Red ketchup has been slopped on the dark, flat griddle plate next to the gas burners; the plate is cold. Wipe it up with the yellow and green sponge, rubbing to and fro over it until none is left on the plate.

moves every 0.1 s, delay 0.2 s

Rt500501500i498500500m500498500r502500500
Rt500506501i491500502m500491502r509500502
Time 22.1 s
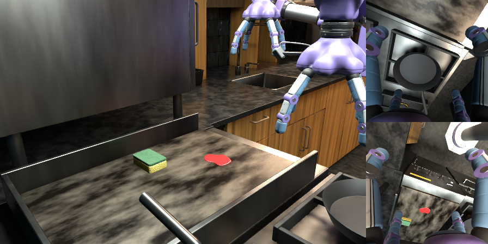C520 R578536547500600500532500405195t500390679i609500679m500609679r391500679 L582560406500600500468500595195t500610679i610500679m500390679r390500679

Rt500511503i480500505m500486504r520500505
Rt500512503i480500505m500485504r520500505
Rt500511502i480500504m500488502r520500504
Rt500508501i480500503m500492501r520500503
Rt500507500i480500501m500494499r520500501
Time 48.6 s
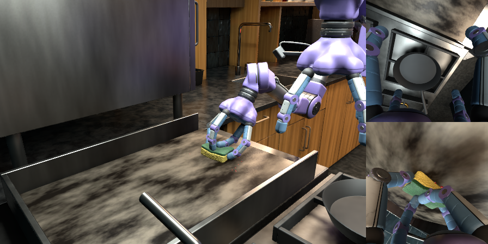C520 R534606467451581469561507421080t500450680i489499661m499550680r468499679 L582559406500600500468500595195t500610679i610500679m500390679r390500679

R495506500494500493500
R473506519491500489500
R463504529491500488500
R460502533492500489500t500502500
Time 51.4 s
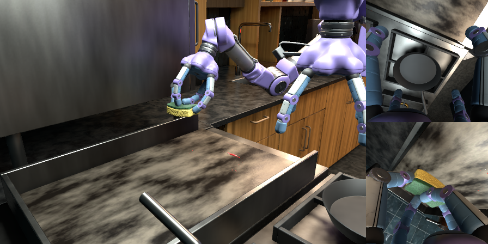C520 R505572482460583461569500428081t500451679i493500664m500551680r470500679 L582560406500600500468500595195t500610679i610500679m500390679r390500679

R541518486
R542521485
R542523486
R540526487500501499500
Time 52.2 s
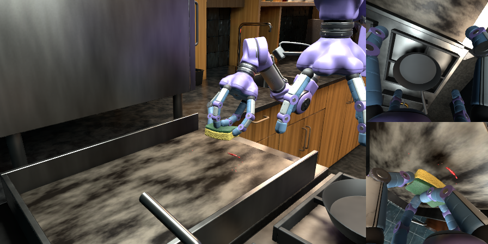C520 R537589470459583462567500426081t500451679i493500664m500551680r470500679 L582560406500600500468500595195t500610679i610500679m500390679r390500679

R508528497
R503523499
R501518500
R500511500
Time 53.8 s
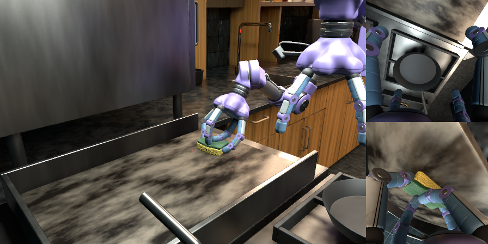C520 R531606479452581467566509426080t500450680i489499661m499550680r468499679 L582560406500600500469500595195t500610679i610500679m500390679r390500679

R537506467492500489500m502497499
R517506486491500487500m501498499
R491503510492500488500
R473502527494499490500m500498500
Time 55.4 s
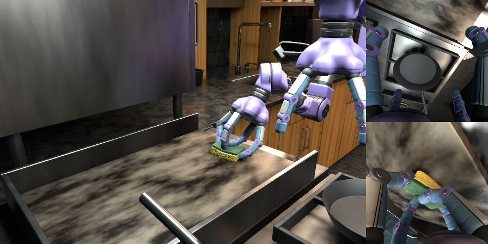C520 R543606468450581469566512426080t500450680i489499661m499549679r468499679 L582560406500600500468500595195t500610679i610500679m500390679r390500679

R472506522493500489500m501498500
R467504529493500489500
R464502533493500490500
R462501536496500492500m500496499
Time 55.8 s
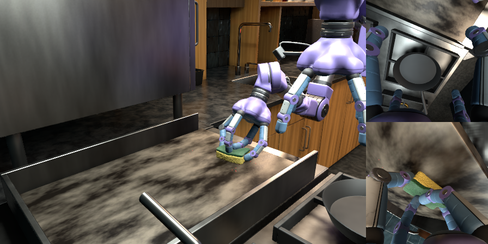C520 R543606466457582463566500425080t500451679i489501661m500551679r468501679 L582560406500600500468500595195t500610679i610500679m500390679r390500679

R462502536
R482504517503500502500t500502500
R509507492506500508500t500502499
R523507479508500510500t500503499
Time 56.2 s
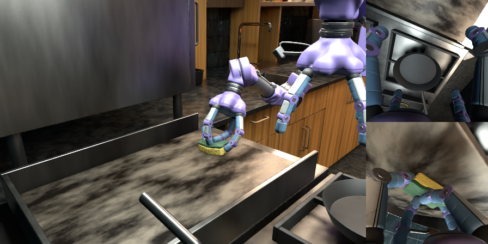C520 R529606480466583457566488425080t500453679i490501661m500552680r468501679 L582560406500600500469500595195t500610679i610500679m500390679r390500679

R517506485505500506500t500502500
Rt500502500
Rt500502500
hold
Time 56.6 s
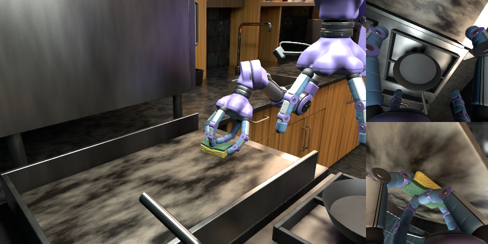C520 R533606476456582464566502425079t500451679i489499661m499550679r468499679 L582560406500600500468500595195t500610679i610500679m500390679r390500679

hold
hold
R515503486503500503500
R529502473506500507500
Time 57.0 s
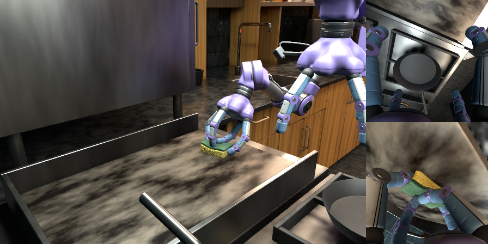C520 R533606476456582464566502425080t500450680i489499661m499550679r468499679 L582560406500600500468500595195t500610679i610500679m500390679r390500679

R537501467506500506500
R537502468
R521504483499500497500
R496505505495500492500m502497500
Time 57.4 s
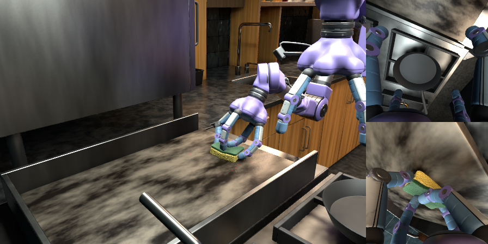C520 R542606467450581468566511426080t500450680i489499661m499550679r468499679 L582560406500600500468500595195t500610679i610500679m500390679r390500679

R477506523493500489500m501498500
R470505530493500489500
R466502533493500489500
R462501535495499492500
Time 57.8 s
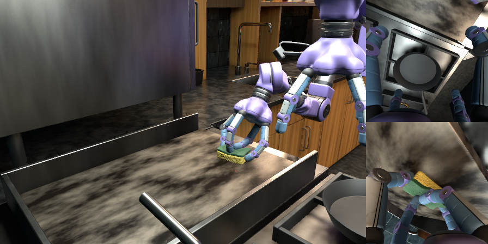C520 R544606466457582463566501425080t500451680i489501661m499551680r468501679 L582560406500600500468500595195t500610679i610500679m500390679r390500679

R461502537498499496500
R477504522502500501500t500501499
R504506497506501507500t500502499
R525507478508501511500t500502499
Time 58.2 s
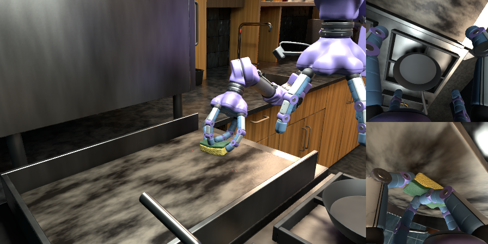C520 R530606480466583456566489426079t500453679i490501661m499552680r468501679 L582560406500600500469500595195t500610679i610500679m500390679r390500679

R533505470508500510500t500501500
R534502468508500509500
R535501467506500506500
R537502466
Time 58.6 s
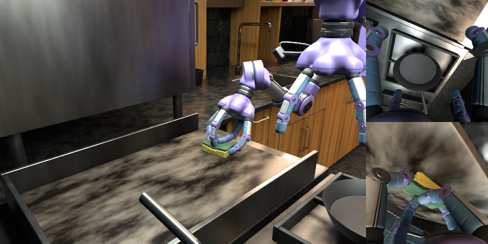C520 R534606477456582463566502425079t500451679i489499661m499550679r468499679 L582560406500600500468500595195t500610679i610500679m500390679r390500679

R520504480499500498500
R494505503495500493500m501497499
R475506521493500489500
R468505529493500488500m501497500
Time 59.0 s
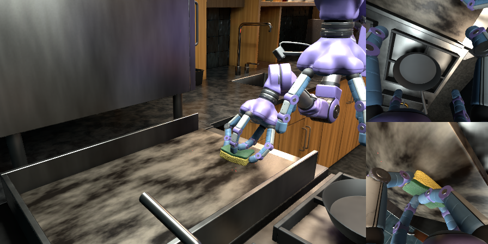C520 R548606463451581468566510426080t500450679i489499661m499550679r468499679 L583560406500600500468500595195t500610679i610500679m500390679r390500679

R465502532493500489500
R463501535495500492500
R462502536m501495499
R465498525502500501500t500502500
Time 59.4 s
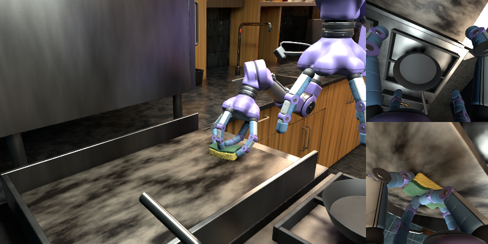C520 R537606472463583458566492425081t500451679i489501661m499552680r468501679 L582560406500600500468500595195t500610679i610500679m500390679r390500679

R470491506506500507500t500503500
R469490489507500509500t500502500
R463495480
R466504482t500501499
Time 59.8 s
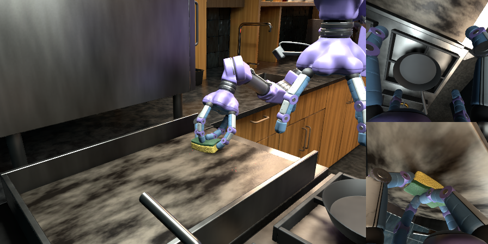C520 R523604482462583460566494425081t500451679i491500663m500552680r469500679 L582560406500600500469500595195t500610679i610500679m500390679r390500679

R479513489
R500513488502501504500
R521507480507501509500
R536503471507500510500
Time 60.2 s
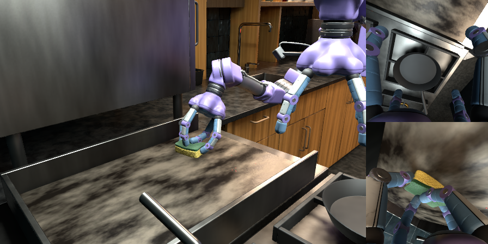C520 R510605476459583463567499426081t500451679i491500662m500551680r470500679 L582560406500600500468500595195t500610679i610500679m500390679r390500679

R542502468
R542503469
R542504469
R542504469
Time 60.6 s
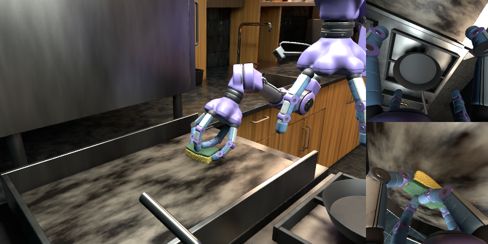C520 R522606466450581469566512426080t500450679i490499661m499549679r469499679 L582560406500600500468500595195t500610679i610500679m500390679r390500679

R540503469m501497499
R521505482498500496500m501498499
R492506504494500490500
R469506522491500487500
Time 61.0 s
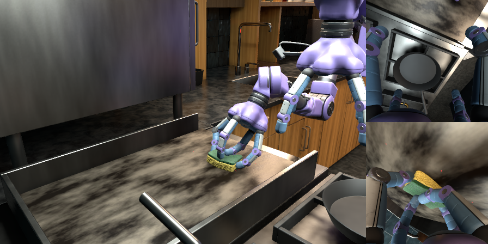C520 R538606452450580469566512426080t500450679i490499661m499549679r469499679 L582560406500600500468500595195t500610679i610500679m500390679r390500679

R459503531492500487500m501497500
R456501534494500489500
R455502534
R457502533499500498500
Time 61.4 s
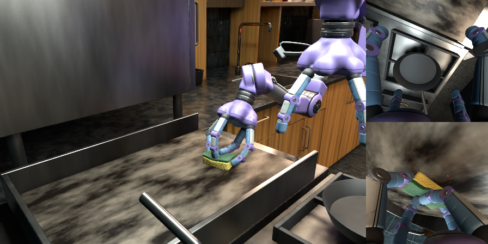C520 R531606457461583459566494425081t500451679i489501661m500551679r469501679 L583560406500600500468500595195t500610679i610500679m500390679r390500679

R459503531t500502500
R472504522502500502500t500501500
R503506499506500508500t500501500
R530507479510500512500
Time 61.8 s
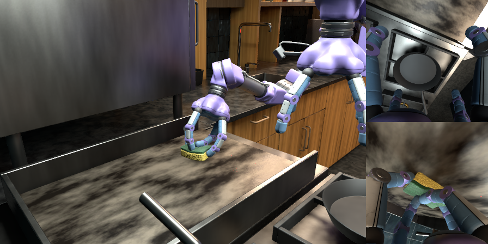C520 R513606471466583456566488426080t500452679i490501662m500552680r469501679 L582560406500600500469500595195t500610679i610500679m500390679r390500679

R542504469510501512500m500496499
R537502472508501510500
R521502485
hold
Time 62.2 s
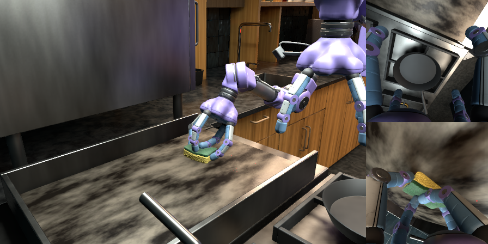C520 R518606468456582464567504425080t500450679i489499661m499550679r468499679 L582560406500600500468500595195t500610679i610500679m500390679r390500679

hold
hold
R518503487
R535504474
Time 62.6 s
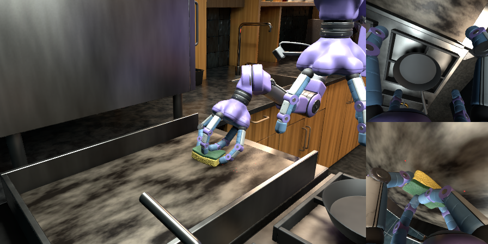C520 R525606462450581469565512425080t500450679i490499661m499550679r468499679 L582560406500600500468500595195t500610679i610500679m500390679r390500679

R542503469
R535503476500500499500
R509506496496500494500
R481507516492499488500
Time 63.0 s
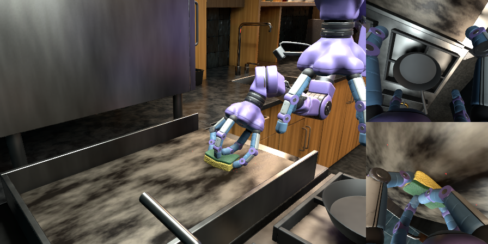C520 R536606453450581469565512425080t500450679i490499661m499549679r468499679 L582560406500600500468500595195t500610679i610500679m500390679r390500679

R463505529491499486500
R457502534492500488500
R456501535495500492500t500501500
R456502534
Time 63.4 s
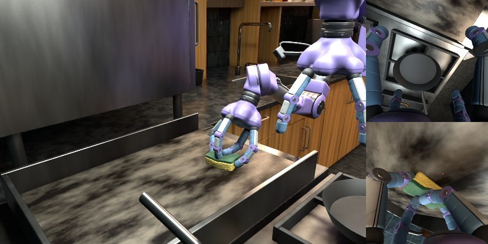C520 R533606456460583460566496425080t500452679i489501661m499552680r468501679 L582560406500600500468500595195t500610679i610500679m500390679r390500679

R458503532t500501500
R462503530t500503500
R487505511505500504500t500503499
R518507487509500511500t500503499
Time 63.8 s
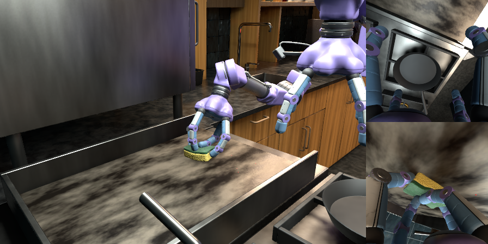C520 R516606470466583456566488426080t500452679i490501662m500552680r468501679 L582560406500600500469500595195t500610679i610500679m500390679r390500679

R538506472510501513500t500501500
R543503468509501512500t500501500
R544502468506501507500
R544502468503500502500
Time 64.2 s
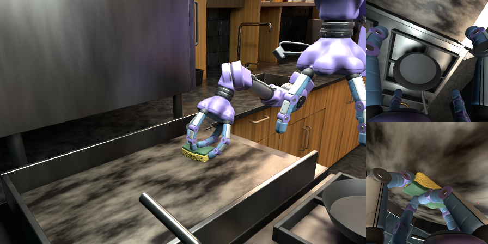C520 R519606468455582464567504425079t500452679i489499661m499550679r468499679 L582560406500600500468500595195t500610679i610500679m500390679r390500679

R541503469
R536504471
R513505488497500495500
R484506510493500489500
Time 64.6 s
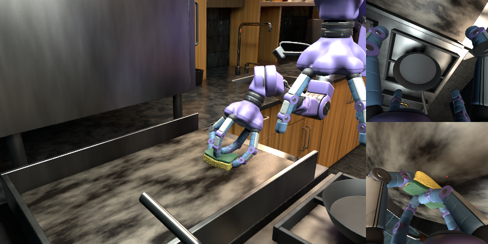C520 R536606455450581469566512426080t500450680i489499661m499550679r468499679 L582560406500600500468500595195t500610679i610500679m500390679r390500679

R464505526491500486500
R457503532492500487500
R456501535494500491500
R456502535
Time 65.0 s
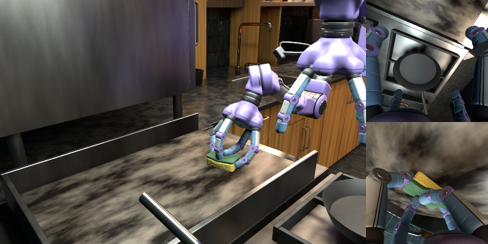C520 R534606455459583461566497425080t500452679i489501661m499552680r468501679 L582560406500600500468500595195t500610679i610500679m500390679r390500679

R458503533
R460503531t500501499
R480505515503500503500t500502499
R512507491508500510500
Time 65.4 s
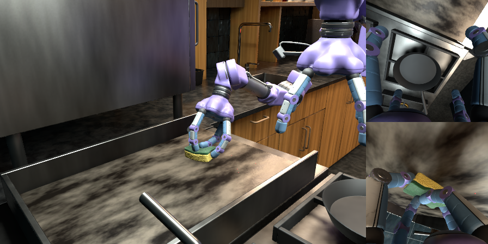C520 R516606469466583456566488426079t500453679i490501662m500552680r468501679 L582560406500600500469500595195t500610679i610500679m500390679r390500679

R535506474511500513500t500501500
R543503468510501512500t500501500
R544502468507501508500
R543502468
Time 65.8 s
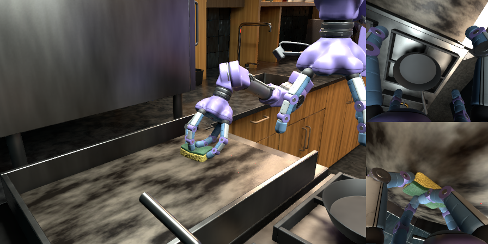C520 R518606468456582464567503426079t500451679i489499661m499550679r468499679 L582560406500600500468500595195t500610679i610500679m500390679r390500679

R542503470
R540503472
R521504486498500496500
R491506509493499490500
